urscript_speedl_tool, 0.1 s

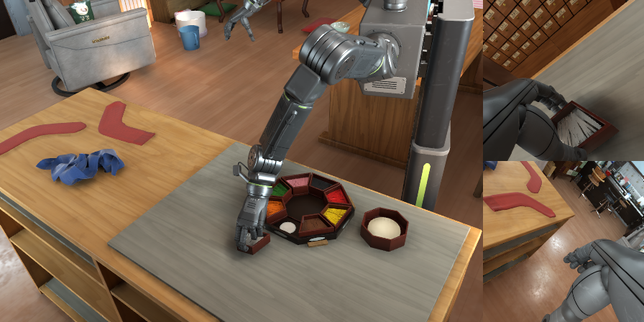R -54 546 1475, 0 100 0, -93 0 36, 81, tips 13 -10 103, 18 89 104, 3 90 105, -11 90 102, -24 88 86. L -50 784 740, 0 100 0, 43 0 90, 52, tips 13 -6 105, 20 -71 105, 6 -71 105, -8 -34 53, -18 -33 48. Base. Camera 1681, -5 59 80, 100 9 0

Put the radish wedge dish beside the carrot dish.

speedl(in_tool([0.000, 0.000, 0.000, 0.00, 0.00, 0.00]), a=5) # right
rq_move(0) # right
set_thumb([0.000, 0.000, 0.000]) # right
set_index([0.000, 0.000, 0.000]) # right
set_middle([0.000, 0.000, 0.000]) # right
set_ring([0.000, 0.000, 0.000]) # right
set_little([0.000, 0.000, 0.000]) # right
speedl(in_tool([0.002, 0.004, -0.111, -0.02, -0.01, -0.09]), a=5) # left
rq_move(136) # left
set_thumb([-0.009, 0.004, -0.006]) # left
set_index([0.000, 0.000, 0.000]) # left
set_middle([0.000, 0.000, 0.000]) # left
set_ring([0.000, 0.000, 0.000]) # left
set_little([0.000, 0.000, 0.000]) # left
set_base([0.000, 0.000, 0.00])
